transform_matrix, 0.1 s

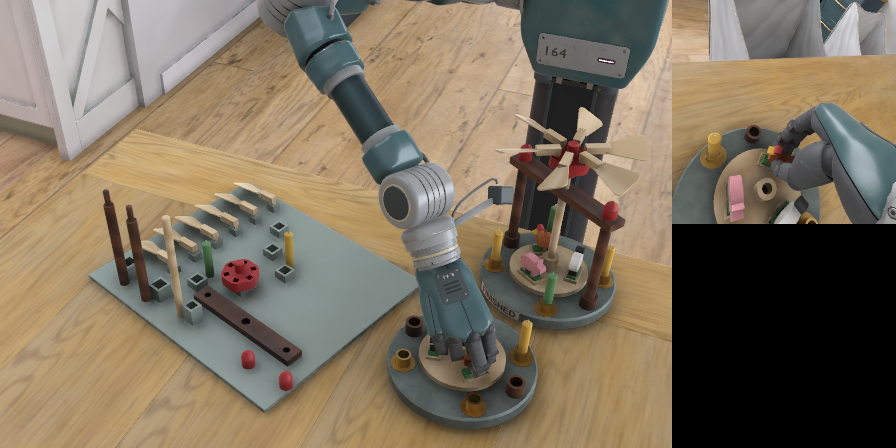R 569 7 72, -12 16 -98, 79 62 1, 8, tips 15 35 124, 24 58 126, 7 60 125, -10 42 56, -22 42 51. Base. Camera 1322 143 869, -72 -32 -62, -40 92 0
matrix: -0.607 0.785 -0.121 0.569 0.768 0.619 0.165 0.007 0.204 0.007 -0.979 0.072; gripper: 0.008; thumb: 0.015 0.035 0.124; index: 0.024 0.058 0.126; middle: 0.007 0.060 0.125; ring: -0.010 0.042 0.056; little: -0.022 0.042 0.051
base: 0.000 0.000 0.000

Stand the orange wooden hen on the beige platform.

matrix: -0.601 0.790 -0.119 0.569 0.774 0.613 0.161 0.008 0.200 0.004 -0.980 0.070; gripper: 0.000; thumb: 0.017 0.049 0.120; index: 0.022 0.050 0.123; middle: 0.006 0.053 0.122; ring: -0.011 0.042 0.056; little: -0.021 0.041 0.051
